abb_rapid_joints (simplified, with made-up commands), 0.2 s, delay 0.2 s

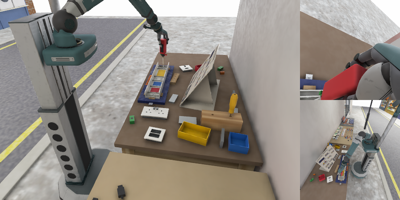R joints -47 56 80 5 -2, 526 514 213, 3 1 -100, 67 74 3, 35, tips 5 20 123, 24 67 125, 8 72 126. Torso joints 865. Base. Camera 551 -992 688, -8 84 -54, 100 7 -3
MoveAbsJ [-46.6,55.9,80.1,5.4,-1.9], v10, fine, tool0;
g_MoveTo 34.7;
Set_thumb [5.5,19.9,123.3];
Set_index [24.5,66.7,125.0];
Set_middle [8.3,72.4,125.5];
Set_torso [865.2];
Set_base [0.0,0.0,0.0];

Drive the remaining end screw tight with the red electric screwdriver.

MoveAbsJ [-46.8,57.2,79.3,5.0,-1.7], v30, fine, tool0;
g_MoveTo 19.8;
Set_thumb [14.6,60.2,108.8];
Set_index [21.2,49.0,119.1];
Set_middle [6.0,51.8,117.5];
Set_base [0.1,0.0,0.0];
